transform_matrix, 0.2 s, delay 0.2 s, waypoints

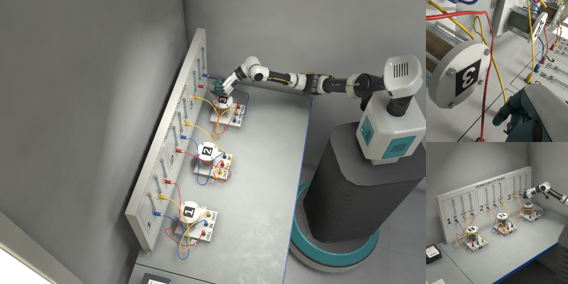R 640 -477 200, 82 -43 -37, 34 89 -29, 16, tips 15 26 124, 15 68 125, 6 44 72, -10 40 65, -21 39 59. Base. Camera 802 814 1762, -6 -53 -85, -99 14 -1
matrix: -0.454 0.341 0.823 0.640 -0.113 0.894 -0.433 -0.477 -0.884 -0.290 -0.368 0.200; gripper: 0.016; thumb: 0.015 0.026 0.124; index: 0.015 0.068 0.125; middle: 0.006 0.044 0.072; ring: -0.010 0.040 0.065; little: -0.021 0.039 0.059
base: 0.000 0.000 0.000

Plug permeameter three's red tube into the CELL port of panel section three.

matrix: -0.455 0.340 0.823 0.641 -0.113 0.895 -0.432 -0.477 -0.884 -0.289 -0.368 0.199; gripper: 0.015; thumb: 0.015 0.025 0.125; index: 0.015 0.069 0.126; middle: 0.006 0.044 0.073
base: 0.000 0.001 0.000
